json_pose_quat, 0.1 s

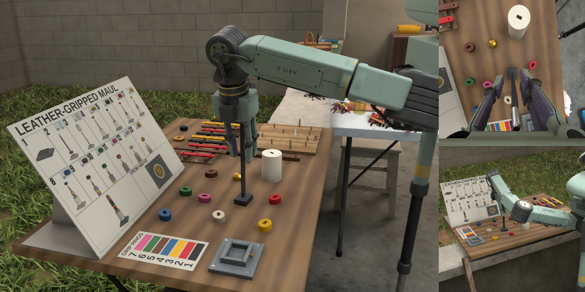R 686 143 133, -11 -18 -98, -87 50 1, 32. Base. Camera 735 983 492, 0 -92 -38, -100 1 -4
{"arm": {"position": [0.686, 0.143, 0.133], "rotation": [0.093, 0.497, -0.861, 0.051], "gripper": 0.032}, "base": [0.000, 0.000, 0.000]}

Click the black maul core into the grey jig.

{"arm": {"position": [0.687, 0.143, 0.134], "rotation": [0.092, 0.497, -0.861, 0.051], "gripper": 0.000}}
